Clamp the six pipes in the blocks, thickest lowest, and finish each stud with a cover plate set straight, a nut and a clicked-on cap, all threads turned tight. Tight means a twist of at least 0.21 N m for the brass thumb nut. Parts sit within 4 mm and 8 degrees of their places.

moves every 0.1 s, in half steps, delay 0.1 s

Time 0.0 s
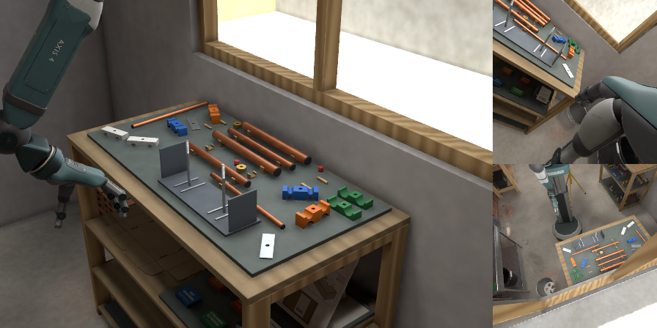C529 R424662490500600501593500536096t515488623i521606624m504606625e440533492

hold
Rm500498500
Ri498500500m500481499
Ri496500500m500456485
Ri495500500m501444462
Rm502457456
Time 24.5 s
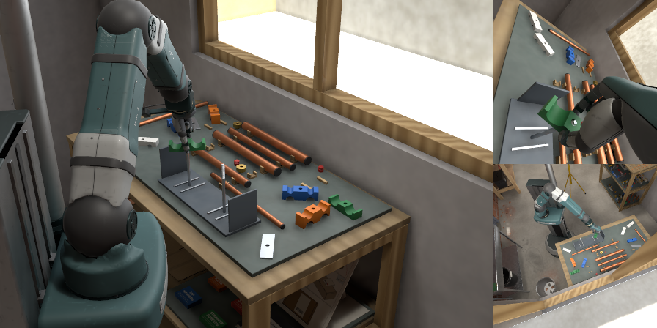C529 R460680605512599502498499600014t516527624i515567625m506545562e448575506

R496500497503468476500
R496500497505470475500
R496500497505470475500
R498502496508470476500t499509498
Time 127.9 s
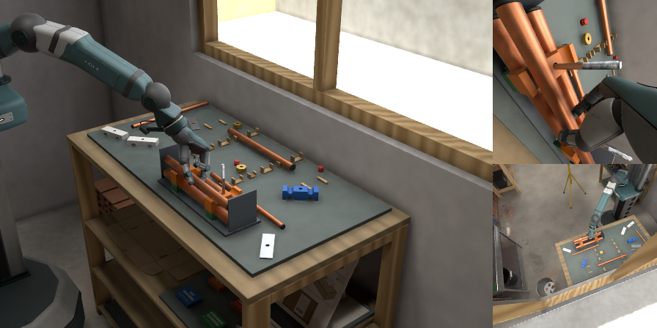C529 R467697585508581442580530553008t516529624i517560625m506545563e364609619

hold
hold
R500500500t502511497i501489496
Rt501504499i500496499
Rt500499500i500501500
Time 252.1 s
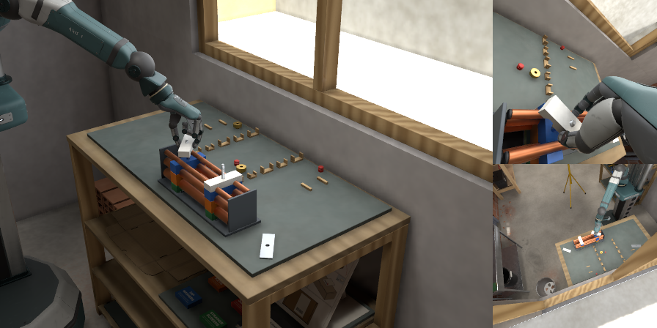C529 R460680605498600493599501488014t515526624i515566625m507545563e354589625

R498500496520530496500
R498500496520530496500
R497498495520530494500
R497498495520530492500
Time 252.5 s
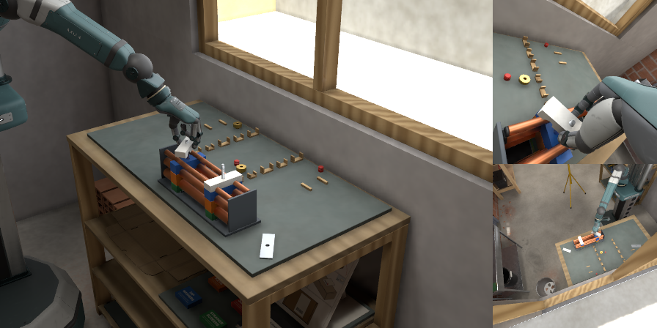C529 R460680605502600508594501467014t515526624i515566625m507545563e353589625

R496500497519530490500
R496500497519528490500
R496500497519528490500
R496500497520528487500
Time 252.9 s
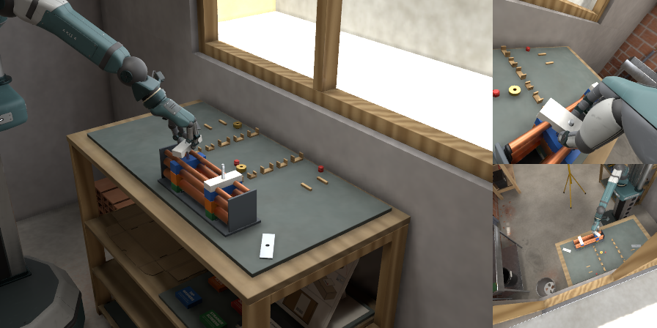C529 R460680605512597521585501447014t515526624i515566625m507545563e352587624

R495502498519528485500
R495502498518526484500
R495502498520526483500
R495502498519526481500
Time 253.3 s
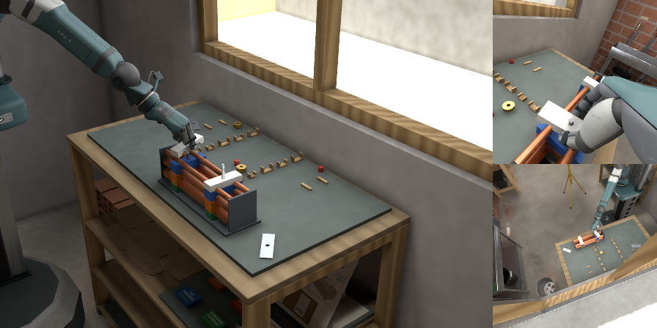C529 R459680605528591531573501432014t515526624i515566625m507545563e350585624

R495502498518524479500
R495502498517522477500
R495504498519522476500
R495504498518520475500
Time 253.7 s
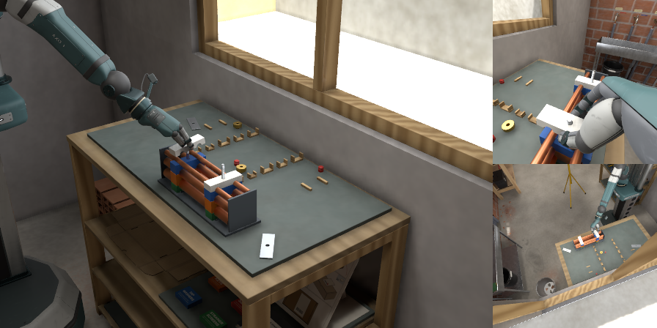C529 R459680604547580536560501420014t515526624i515566625m507545563e349584624

R496504500518518475500
R496504500514514479500
R497504499510508485500
R500500500501502497500
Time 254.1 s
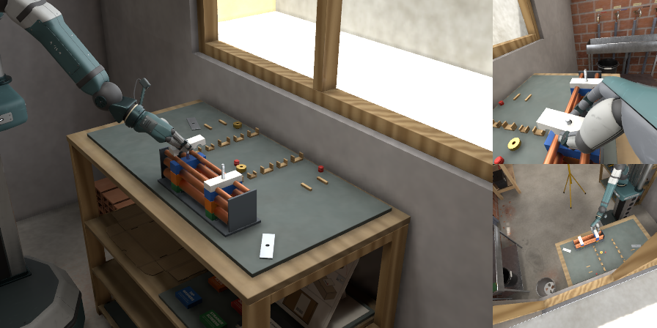C529 R459680604564567538551501414014t515526624i515566625m507545563e349584624

R501498502493494508500
R503496501489488517500
R503496501487486523500
R504496500488486520500
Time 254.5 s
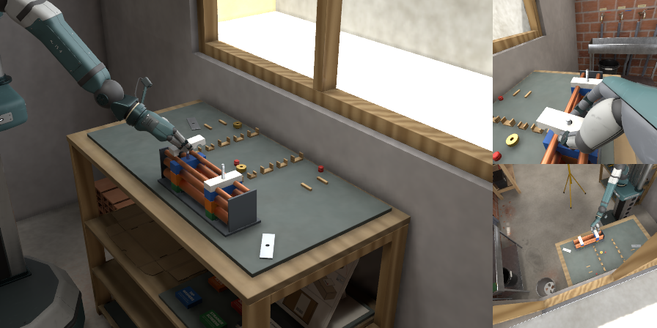C529 R459680604557573538554501416014t515526624i515566625m507545563e349584624

R503496501491490514500
R500498500495494507500
hold
R500500500
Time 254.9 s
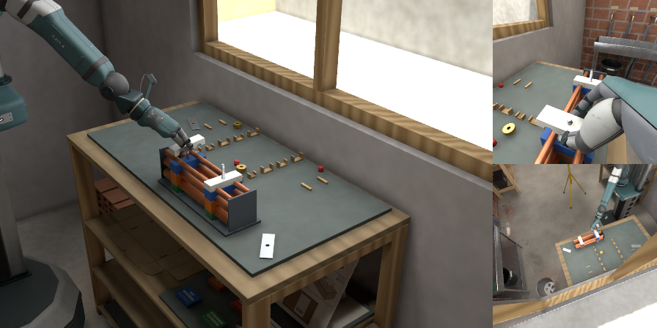C529 R459680605548580537559501420014t515526624i515566625m507545563e349583624

hold
Rt501513497i502489497
R500502500t501518495i503484495
R500504500501502497500i503483495
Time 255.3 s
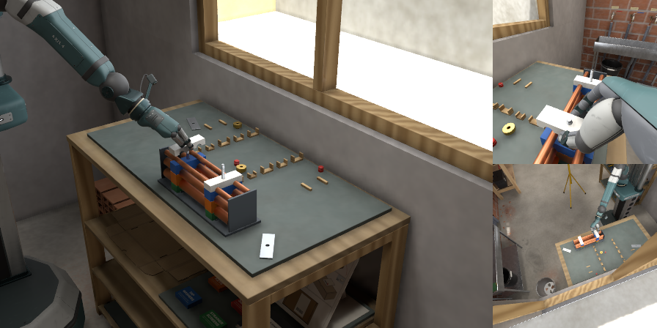C529 R459680605548580537559501420014t515526624i515566625m507545563e349584624

R500506500t502519495i503482495
R500508500501502497500
R500508500
R500510500
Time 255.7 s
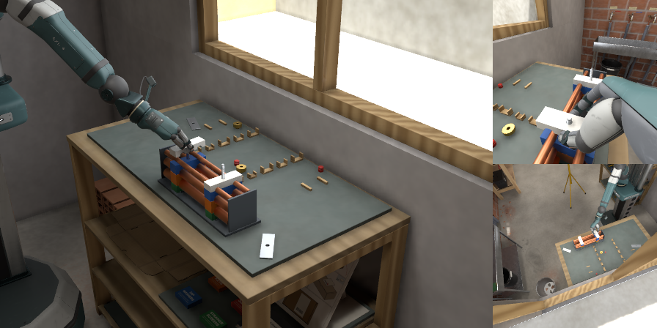C529 R459681604549579537559501419013t515527624i516566625m507545563e349584624

R500510500
R500510500
R500510500
R500510500
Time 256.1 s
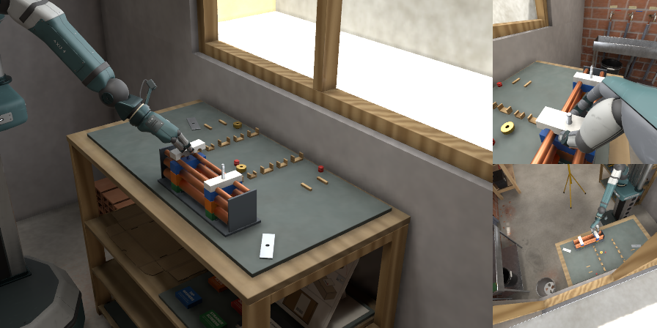C529 R459683604550579537559501419013t515527624i516566625m507545563e350585623

R500512500500500500500
R500514500
R500512500
R500510500
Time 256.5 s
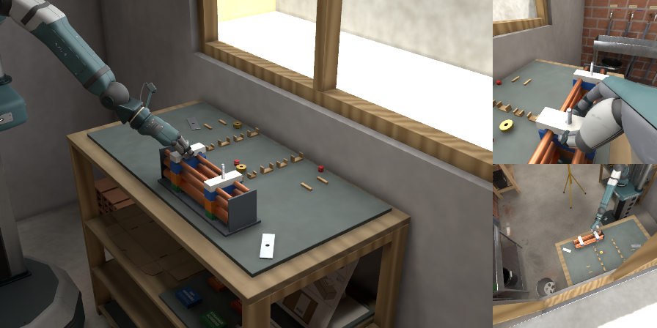C529 R459686605550579537559501419013t515527624i516566625m507545563e351586623

R500510500
R500510500
hold
hold
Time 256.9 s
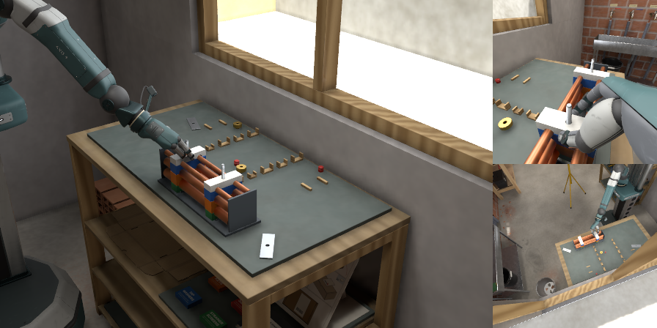C529 R459688604550579537559501419013t515527624i516566625m507545563e352588623

hold
Rt502515496i501486496
Rt501506499i500494499
Rt500499500i500501500
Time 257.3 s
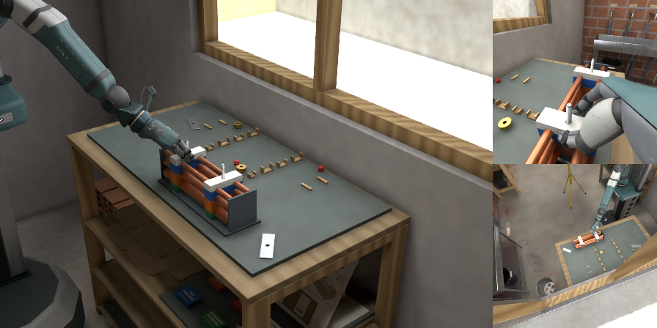C529 R459688604550579537559501419013t515527624i516566625m507545563e352588623

Rt500497500i501503500
Rt500495500i501505500
Rt500492500i500509500m500499504
Ri499507500m500499507
Rt500496500i499503500m500498507
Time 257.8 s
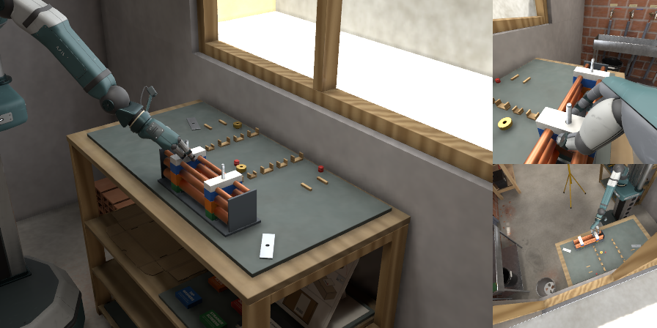C529 R459688604550579537559501419021t515522625i516572626m507544564e352588623

Rt500499500m500500506
Rm500500504
R500498500m500501503
R500476500
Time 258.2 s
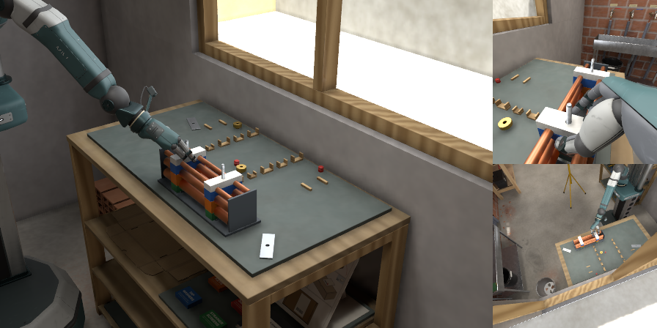C529 R459688604550579537559501419026t515518625i515575626m507543572e352588623

R501448502
R498420510498496501500
R498408522496492502500
R499432550494484505500
